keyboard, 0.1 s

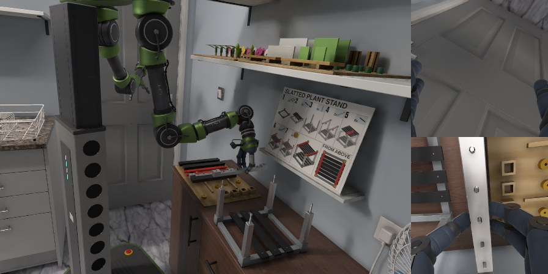R 215 481 1040, -1 100 1, -39 -1 92, 17, tips 0 -17 145, 12 17 147, -12 17 146. L -469 361 1947, 1 88 48, -74 33 -59, 126, tips 0 75 145, 12 -74 147, -12 -74 147. Base. Camera 1471, 3 32 95, 100 -8 0

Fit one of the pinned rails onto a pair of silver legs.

R> d6 r11 s21 x15
